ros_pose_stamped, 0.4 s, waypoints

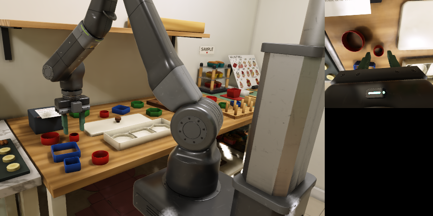R 515 147 908, 0 0 -100, -1 -100 0, 49. Base. Camera -305 473 1270, 70 -65 -30, -67 -74 6
pose: {position: {x: 0.5147, y: 0.1469, z: 0.9084}, orientation: {x: 1.000, y: -0.005, z: -0.002, w: 0.001}}
gripper: {position: 0.0491}
base: {forward: 0.0000, left: 0.0000, turn_left: 0.000}

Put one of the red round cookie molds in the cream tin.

pose: {position: {x: 0.5161, y: 0.1480, z: 0.8879}, orientation: {x: 1.000, y: -0.005, z: -0.002, w: 0.001}}
base: {forward: -0.0002, left: 0.0002, turn_left: 0.000}
